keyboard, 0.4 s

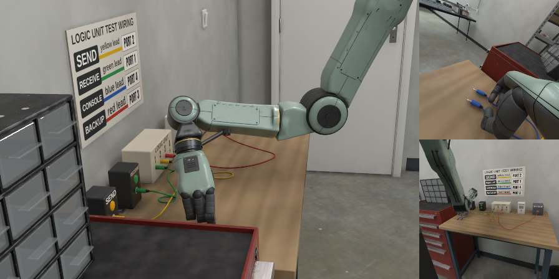R -19 552 1008, 16 99 1, 3 0 -100, 5, tips 22 39 129, 24 73 130, 8 52 89, -13 48 80. Base. Camera 1438, -1 33 94, 100 4 0

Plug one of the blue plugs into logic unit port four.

> d1 f1 s1
